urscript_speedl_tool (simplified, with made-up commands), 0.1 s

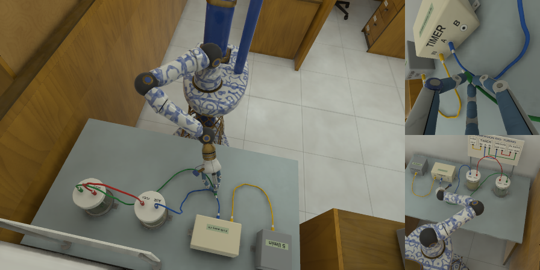R 124 1048 359, 19 73 -66, -19 69 70, 11, tips 0 -21 146, 8 4 146, -10 4 147. Base. Camera 1102, 6 85 52, 100 -7 0

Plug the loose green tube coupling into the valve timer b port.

speedl(in_tool([0.059, -0.035, 0.039, -0.07, 0.54, 0.50]), a=5)
rq_move(255)
set_thumb([0.000, 0.000, 0.000])
set_index([0.000, 0.000, 0.000])
set_middle([0.000, 0.000, 0.000])
set_base([0.000, 0.000, 0.00])
